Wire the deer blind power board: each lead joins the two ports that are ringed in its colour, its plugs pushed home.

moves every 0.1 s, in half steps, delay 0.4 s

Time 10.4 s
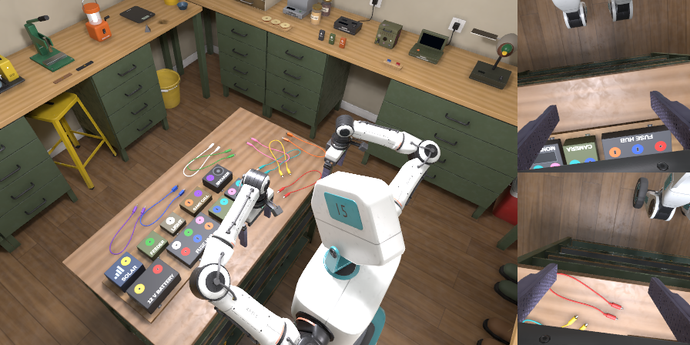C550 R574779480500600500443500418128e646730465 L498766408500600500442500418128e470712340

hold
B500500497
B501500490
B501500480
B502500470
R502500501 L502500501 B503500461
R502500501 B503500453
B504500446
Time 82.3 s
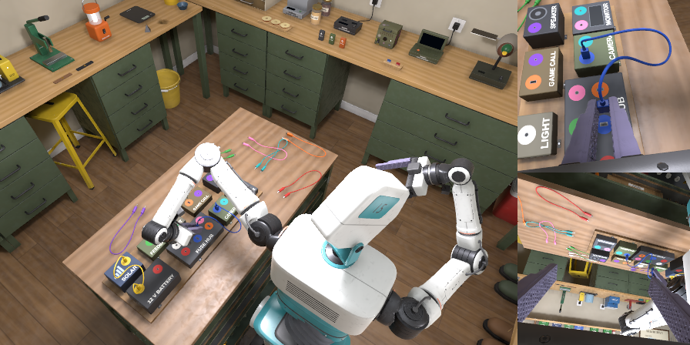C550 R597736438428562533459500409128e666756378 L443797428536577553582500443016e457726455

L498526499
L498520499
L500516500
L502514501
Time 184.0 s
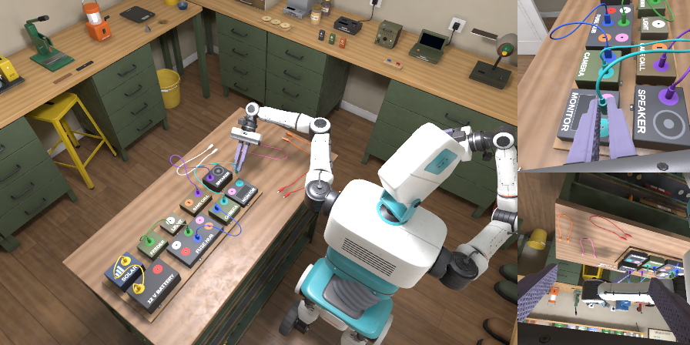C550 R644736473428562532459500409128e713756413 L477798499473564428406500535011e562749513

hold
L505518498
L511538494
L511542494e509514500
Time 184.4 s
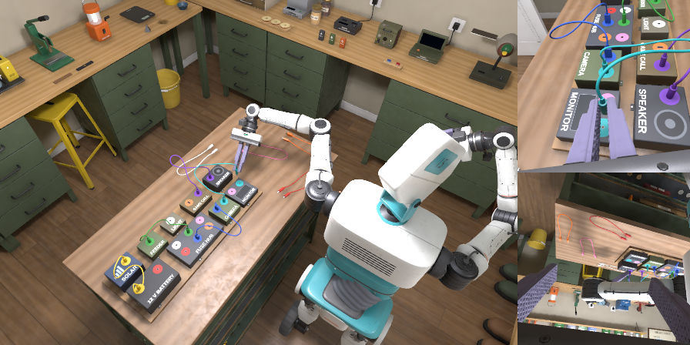C550 R644736473428562532459500409128e713756413 L477798499473565429407500536011e562750513

L508540497
L505532498
L503524499
L500518500
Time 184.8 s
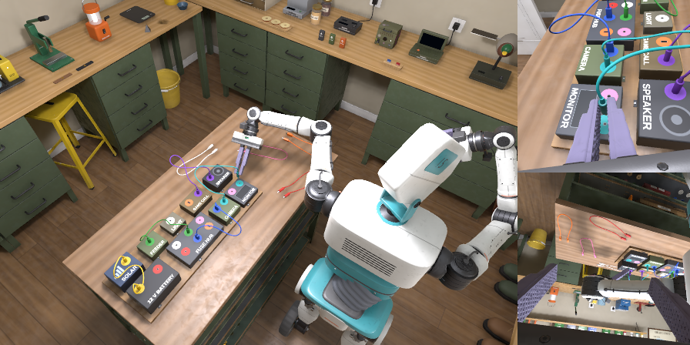C550 R644736473428562532459500409128e713756413 L479804498473564429407500536011e564753513

L499514502
L500514500
L500514500
L500516500
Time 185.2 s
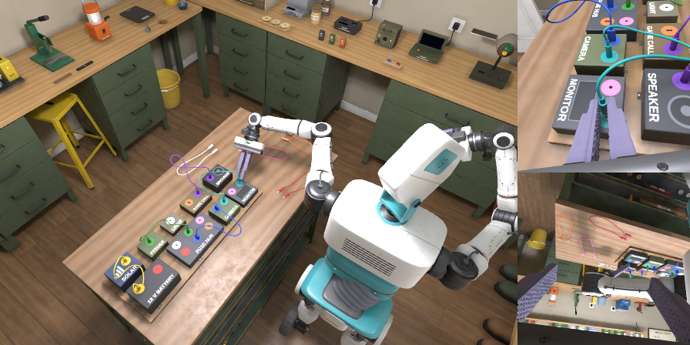C550 R644736473428562532459500409128e713756413 L480810498473565429407500536011e565755513

L500520500
L500522500
L499526502
L499530502
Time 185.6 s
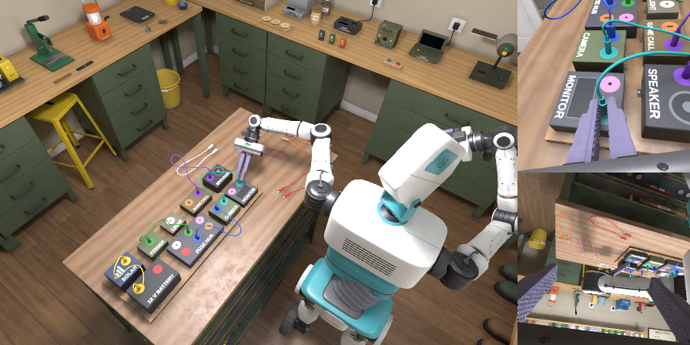C550 R644736473428561532459500409128e713756413 L480813498473564428407500536011e564757513

L501530503
L501536503
L500542504
L500544504507500494500
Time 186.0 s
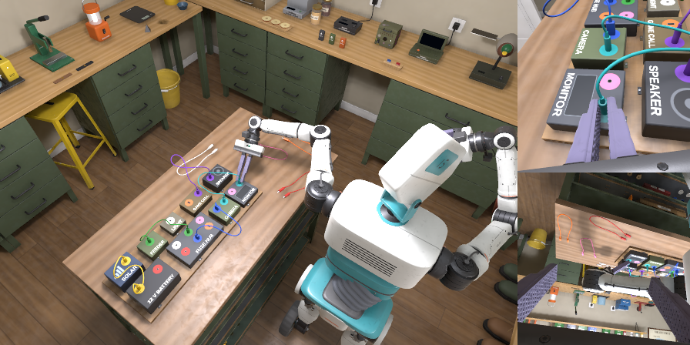C550 R644736473428561533459500409128e713756413 L480814498472563428406499535011e564759513

hold
hold
hold
L499516502505500498500
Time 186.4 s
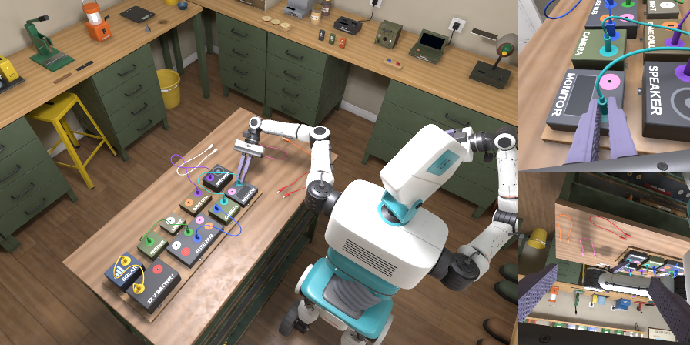C550 R644736472428561533459500409128e713756413 L480815498472561426406499535011e563761513

L499502502500498500517
L499498502
hold
hold
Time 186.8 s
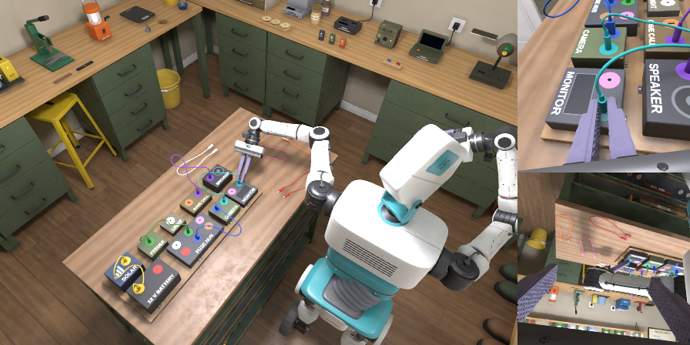C550 R644736473428561533459500409128e713756413 L480816498472562426406500535011e563761513

hold
L500500500
L501498503
L506482516
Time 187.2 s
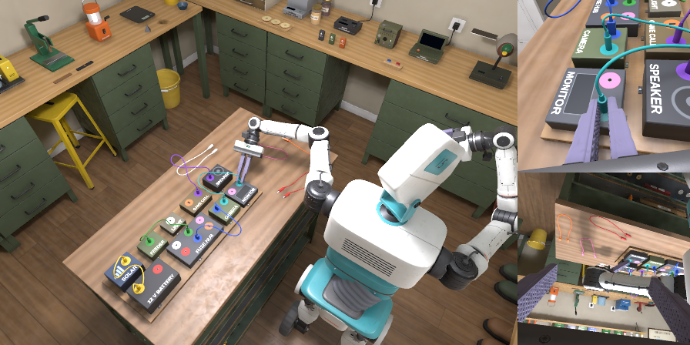C550 R644736473428561532459500409128e713756414 L479816498473561426406500535023e563761513

L511464534501502498500
L513440550509506495500e503450503
L511422558517512492500e512428497
L508416554527524488500e523410493
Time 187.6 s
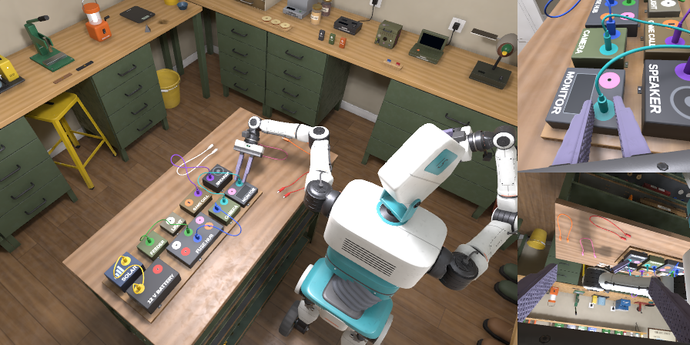C550 R644736473428561532459500409128e713756414 L480815499473561426406500535028e563761513

L505418548534534483500e532396482
L500420544534538478500e523394473
L497422540530542476500e509394467
L493424539526546477500e496396461
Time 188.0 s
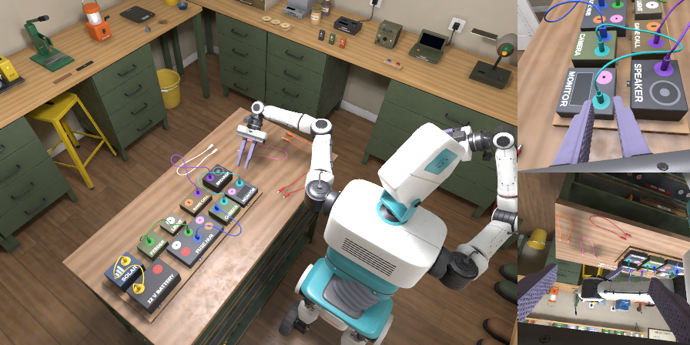C550 R643736473428562532459500409128e713756413 L482800510470569435409500542028e564751513

L494426537524548476500
L497432540520550476500
L501438547516552474500
L510454555512554474500
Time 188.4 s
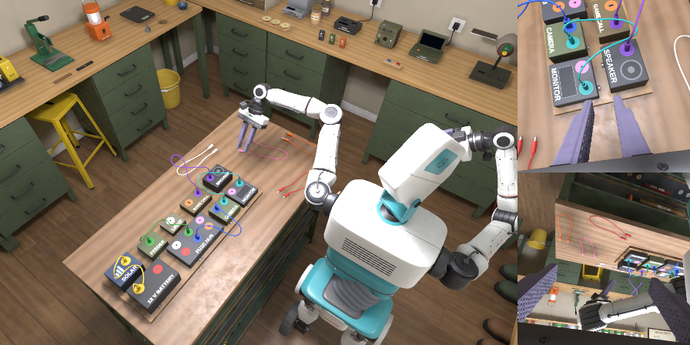C550 R644736473428561532459500409128e713756413 L482782520468588465426501568028e568727507

L518470561509554475500
L527490563506556476500
L530506560504558477500
L532516556501558478500
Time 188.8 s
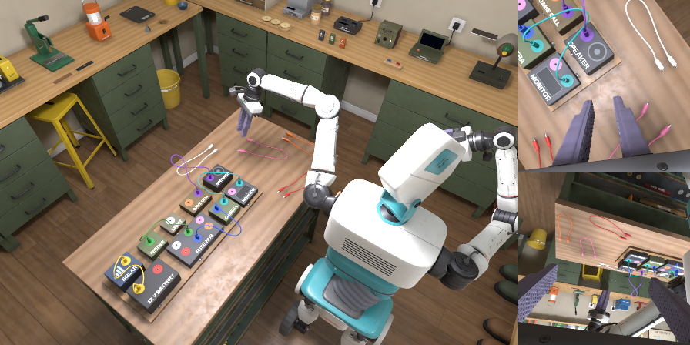C550 R644736473428561532459500409128e713756413 L482767530478597489458501591028e562708498

L533524554499558478500
L532530550498558479500
L531532543497558483500
L537532525494558484500
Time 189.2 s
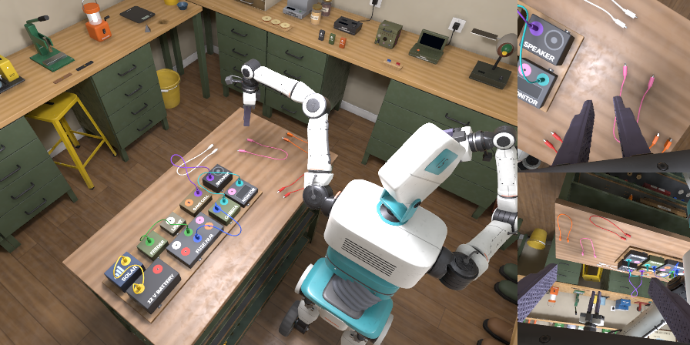C550 R644736473428561532459500409128e713756413 L488766543493600499502501600028e550703495

L542534510491560485500e482526511
L544534500492560488500e496516509
L546534495492560490500
L545532492489562491500
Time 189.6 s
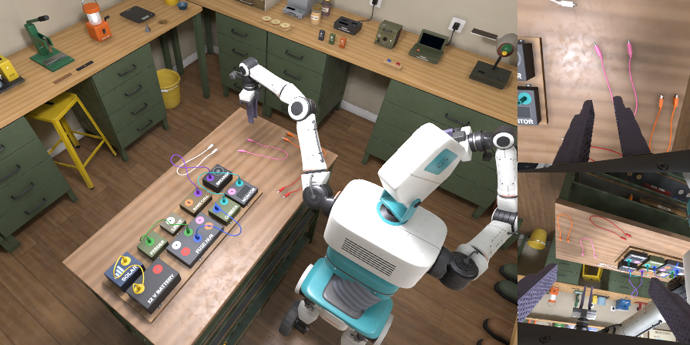C550 R643736473428561533459500409128e713756413 L495772553507600495546501589028e539709498

L541530492488562492500
L536530494489560495500
L533530495491562496500
L531530499490562498500
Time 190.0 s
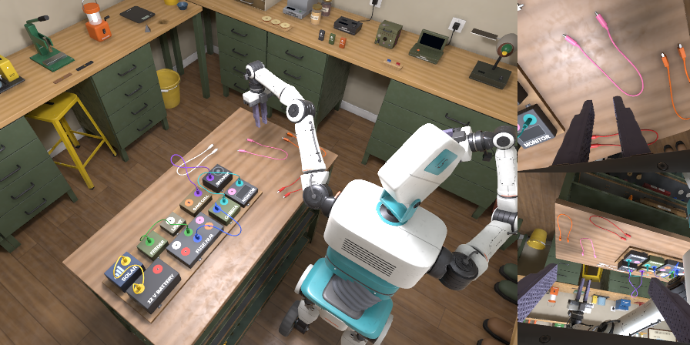C550 R644736473428562532459500409128e713756413 L505780553511598483581501558028e538714501

L529528504489562500500
L526526510489562500500
L523526513491562500500
L520526518493562501500e535510505
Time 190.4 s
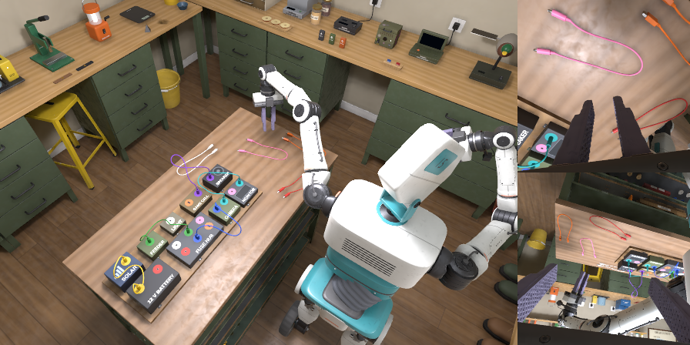C550 R644736473428562532459500409128e713756413 L513787552503596471599501514028e545718504

L520524524494562504500e541514506
L521524531494562504500e549522504
L523524537494562504500e547524504
L522522543496562505500e548524502
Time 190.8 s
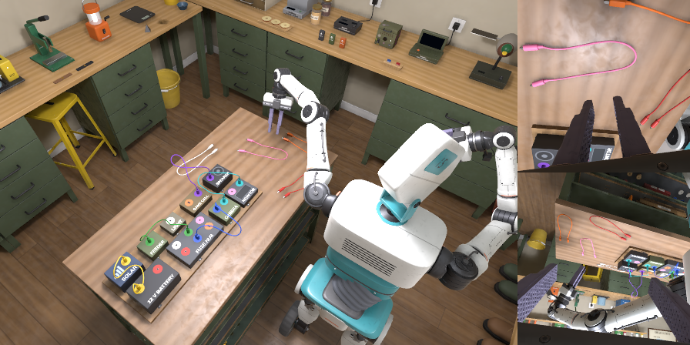C550 R643736473428562532459500409128e713756413 L519793554487593466594500466028e553722507

L522522547498562505500e547520499
L525520551498562505500
L528520554498562504500
L530518560498562504500e537520495
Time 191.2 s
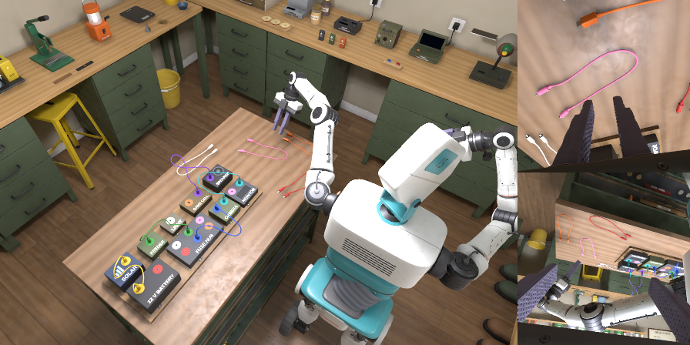C550 R644736473428562532459500409128e713756413 L524798562469591472567500426028e563727508

L532518561500562504500
L536518556500562504500
L537516545501560503500
L532514530501556503500
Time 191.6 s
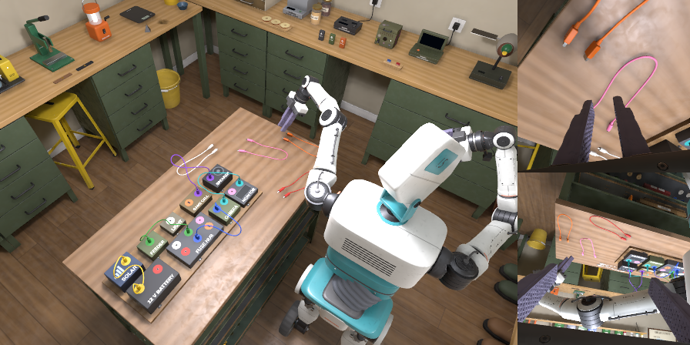C550 R644736473428562532459500409128e713756413 L529803573456589489525500403028e572731508

L529512513501552503500e544472470
L524508506501542503500
L516504503502530501500
L508504501502516501500
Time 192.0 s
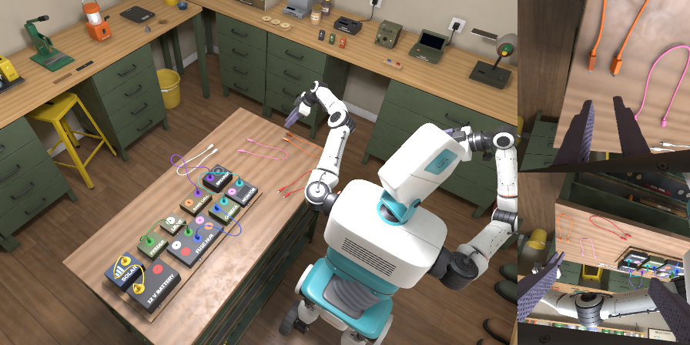C550 R644736473428562532459500409128e713756413 L537807585453588511478500402028e580732506

hold
L502500501
hold
L500504500500500500497
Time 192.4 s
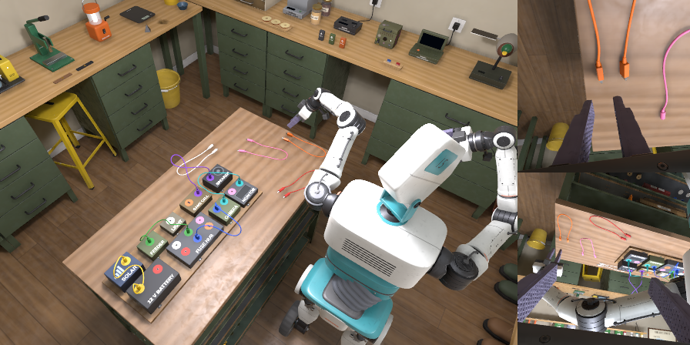C550 R644736473428561532459500409128e713756414 L542808586457587525451500413028e587726500

L500526500500500504500
L501550498503500508500
L502560501505502509500
L500558500505502509500
